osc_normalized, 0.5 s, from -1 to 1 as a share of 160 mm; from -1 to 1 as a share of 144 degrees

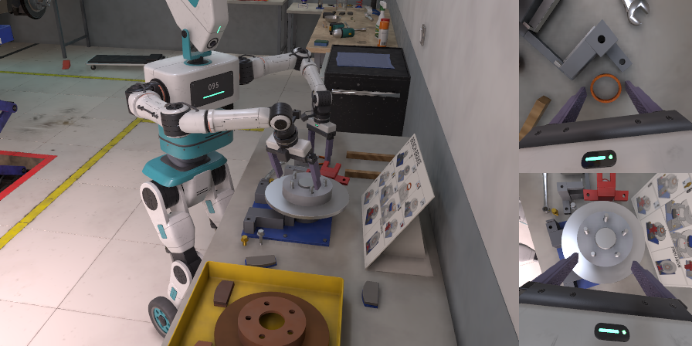R 589 -54 185, -3 39 -92, 99 13 2, 128. L 349 391 19, 0 0 -100, -98 22 0, 94. Base. Camera 1407 -1108 909, -60 65 -47, 73 68 0

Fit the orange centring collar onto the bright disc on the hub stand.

[0.000, 0.000, 0.000, 0.000, 0.000, 0.000, -1.00, 0.001, -0.001, -0.032, 0.000, 0.000, 0.000, 0.16, 0.000, 0.000, 0.000]
